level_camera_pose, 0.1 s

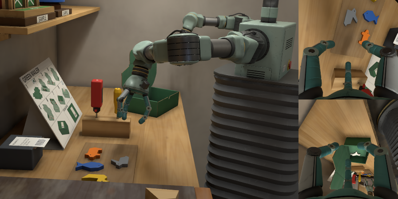R 152 367 2102, -35 92 -17, 44 0 -90, 54, tips 0 -35 147, 30 17 147, -30 17 146. L -54 439 1323, -21 91 -35, -61 -40 -68, 77, tips 0 47 146, 40 -23 147, -40 -23 147. Base. Camera 1438, 1 27 96, 100 -5 0
R538592775465592483544500410054t500500500i500500500m500500500 L487610581479591465439460432077t500500500i500500500m500500500 B500500500

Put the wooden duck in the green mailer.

Ri500500499 L480610561482590461448457426082t500502500i502499500m497498500
